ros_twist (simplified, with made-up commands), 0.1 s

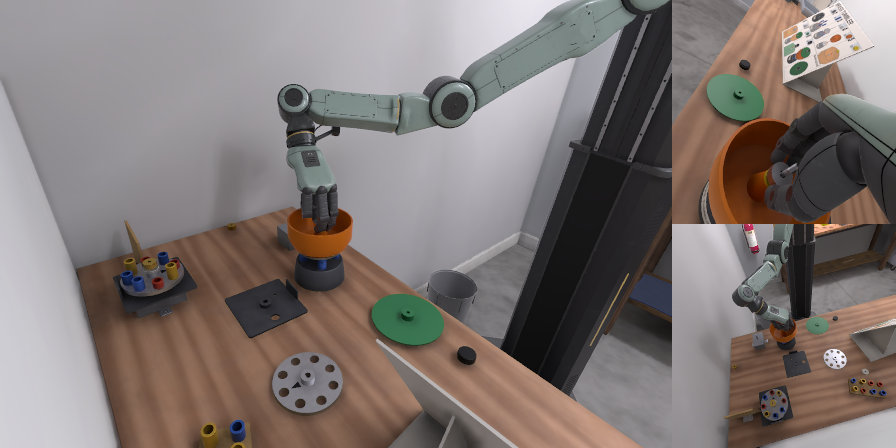R 699 -85 1015, 0 0 -100, -3 100 0, 24, tips 19 34 149, 31 77 150, 8 77 150, -13 49 80. Base. Camera 922 596 1401, -31 -82 -48, -94 34 3

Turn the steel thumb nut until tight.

twist: {linear: {x: 0.000, y: 0.000, z: 0.000}, angular: {x: 0.00, y: 0.00, z: -0.30}}
gripper: {position: 0.008}
thumb: {thumb_x: 0.010, thumb_y: 0.107, thumb_z: -0.034}
index: {index_x: -0.013, index_y: -0.051, index_z: -0.022}
middle: {middle_x: -0.005, middle_y: -0.044, middle_z: -0.026}
ring: {ring_x: 0.000, ring_y: 0.000, ring_z: -0.021}
cmd_vel: {linear: {x: 0.000, y: 0.000}, angular: {z: 0.00}}
